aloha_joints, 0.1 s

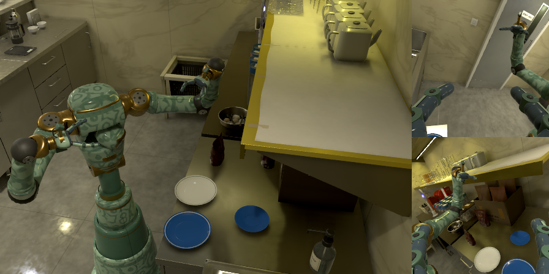R joints 72 37 -13 96 -54 80 -97, 362 -110 618, -2 100 -7, 96 -1 -28, 83, tips 0 -50 96, 0 49 97. L joints 51 67 12 104 -49 84 -91, 310 256 604, 40 -89 -21, -84 -45 32, 49, tips 0 32 97, 0 -28 97. Torso joints 498. Camera 1232 -288 1201, -68 44 -59, 55 83 0
[0.882, 1.174, 0.204, 1.810, -0.861, 1.459, -1.580, 0.58, 0.000, 0.032, 0.097, 0.000, -0.028, 0.097, 1.250, 0.645, -0.224, 1.672, -0.945, 1.402, -1.690, 1.00, 0.000, -0.050, 0.096, 0.000, 0.049, 0.097, 0.498]

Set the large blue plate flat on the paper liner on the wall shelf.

[0.973, 1.117, -0.029, 1.772, -0.852, 1.498, -1.555, 0.40, 0.000, 0.025, 0.097, 0.000, -0.019, 0.097, 1.250, 0.646, -0.223, 1.673, -0.944, 1.402, -1.689, 1.00, 0.000, -0.049, 0.096, 0.000, 0.049, 0.097, 0.498]
